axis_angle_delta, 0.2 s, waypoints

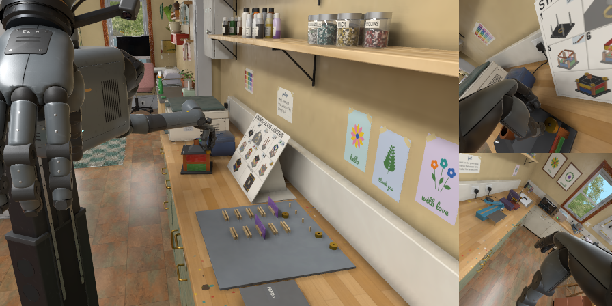R 477 -501 529, -1 0 -100, 50 -87 -1, 96, tips 17 -13 122, 29 106 123, 6 107 125, -18 107 121. L 99 774 125, 0 0 -100, -15 -99 0, 30, tips 15 -22 124, 25 -68 125, 6 -68 125, -13 -40 66. Base. Camera 740 -763 660, -31 89 -32, 94 33 0

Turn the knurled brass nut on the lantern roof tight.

right position: 0.1 0.1 0.0; rotation: -0.80 0.58 -0.15 0.1; thumb: 0.0 0.0 0.0
left position: 1.3 0.7 -0.1; rotation: 0.89 -0.44 0.09 0.2; gripper: 2.4; thumb: 0.3 -0.6 -0.1; index: 0.0 0.0 0.0; middle: 0.0 0.0 0.0; ring: 0.0 0.0 0.0
base: 0.0 0.0 0.0
